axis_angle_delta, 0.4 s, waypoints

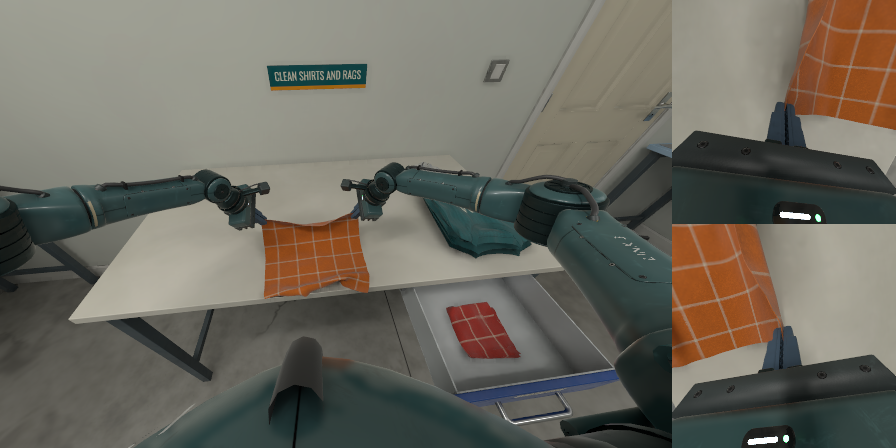R 649 -136 913, 41 29 -86, 90 0 43, 2. L 643 153 923, 40 -28 -87, -91 1 -42, 2. Base. Head -7 43. Camera 112 -10 1380, 73 -9 -68, -12 -99 0

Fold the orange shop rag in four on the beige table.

right position: 0.8 -0.1 -1.0; rotation: -0.88 0.48 -0.04 0.5; gripper: 0.0
left position: 0.9 0.0 -0.9; rotation: 0.42 0.91 0.06 0.3; gripper: 0.0
head: -0.1 0.0
